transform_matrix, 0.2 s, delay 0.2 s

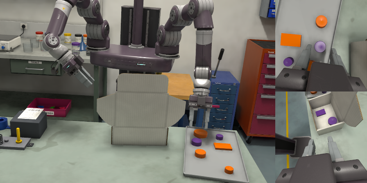R 471 -91 221, -10 69 -71, 99 13 -1, 36. L 458 380 84, 48 3 -88, 7 -100 1, 51. Base. Camera 1712 343 657, -93 -17 -34, -20 98 5
right matrix: -0.085 0.992 -0.097 0.471 0.708 0.129 0.694 -0.091 0.701 -0.010 -0.713 0.221; gripper: 0.036
left matrix: 0.877 0.073 0.475 0.458 0.067 -0.997 0.029 0.380 0.476 0.006 -0.879 0.084; gripper: 0.051
base: 0.000 0.000 0.000

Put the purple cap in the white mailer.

right matrix: -0.084 0.992 -0.098 0.471 0.708 0.129 0.694 -0.091 0.701 -0.011 -0.713 0.221
left matrix: 0.866 0.151 0.476 0.467 0.130 -0.989 0.076 0.383 0.482 -0.003 -0.876 0.058
